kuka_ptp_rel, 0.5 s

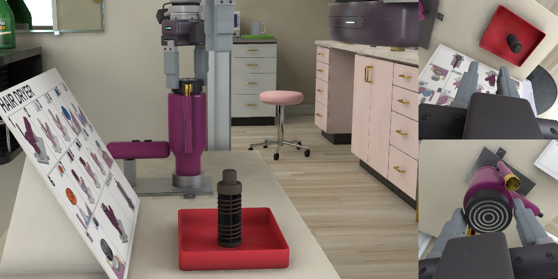R joints -23 37 28 81 0 35 -110, 463 -15 227, 0 0 -100, 74 68 0, 71. L joints 7 11 34 98 0 37 -170, 417 232 313, 0 0 -100, -30 95 0, 30. Torso joints 825. Base. Camera 499 1253 361, -6 -98 -20, -100 7 0

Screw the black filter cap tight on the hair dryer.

R: PTP_REL {A1 -0.01, A2 0.07, A3 -0.07, A4 -0.14, A5 0.03, A6 0.37, A7 -12.07}
